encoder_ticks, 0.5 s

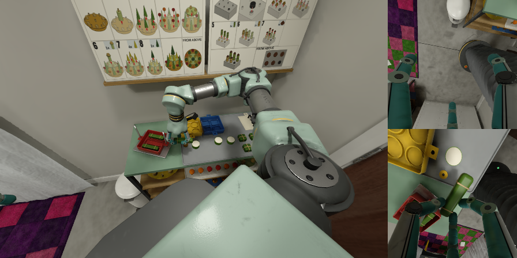R joints 84 52 -94 119 -128 100 75, 426 -234 129, 1 2 -100, -79 61 1, 28, tips 0 -24 146, 18 12 145, -17 12 145. L joints 111 61 -86 124 -114 129 -60, 370 288 336, 0 0 -100, 19 -98 0, 142, tips 0 82 147, 71 -41 147, -71 -41 147. Torso joints 401. Base. Head -39 48. Camera 87 -49 634, 52 -42 -74, -63 -78 0
3003,2636,984,3404,587,3187,2901,28,0,-24,146,18,12,145,-17,12,145,3316,2742,1071,3457,746,3513,1370,142,0,82,147,71,-41,147,-71,-41,147,401,0,0,2048,1602,2594

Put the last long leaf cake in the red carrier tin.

3075,2480,1040,3154,665,3249,2884,13,0,-18,144,15,9,144,-14,8,144,3316,2742,1071,3457,747,3513,1370,142,0,82,147,71,-41,147,-71,-41,147,401,0,0,2048,1603,2594
